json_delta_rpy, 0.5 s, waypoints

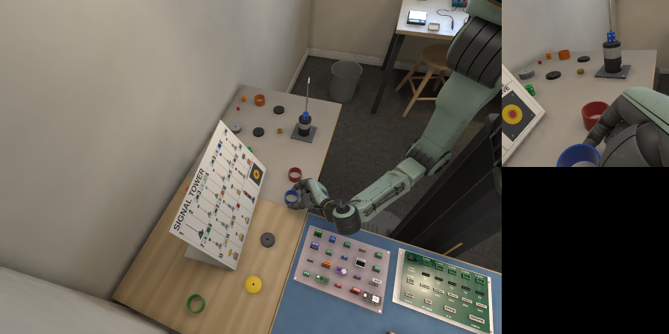R 420 103 34, 68 4 -73, 6 -100 0, 30, tips 20 21 149, 20 88 150, 8 52 79, -13 49 71. Base. Camera 327 593 960, 26 -51 -82, -94 -32 -9

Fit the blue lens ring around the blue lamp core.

{"arm": {"position": {"x": 35.3, "y": -29.6, "z": 76.0}, "rotation": {"roll": 0.2, "pitch": 0.2, "yaw": -1.7}, "grip": 0.12, "thumb": {"thumb_x": 0.1, "thumb_y": 10.8, "thumb_z": -1.8}, "index": {"index_x": 0.8, "index_y": -10.2, "index_z": -1.6}, "middle": {"middle_x": 0.0, "middle_y": 1.0, "middle_z": -3.0}, "ring": {"ring_x": 0.0, "ring_y": 3.0, "ring_z": -3.5}}, "base": {"forward": 0.1, "left": 0.0, "turn_left": 0.0}}
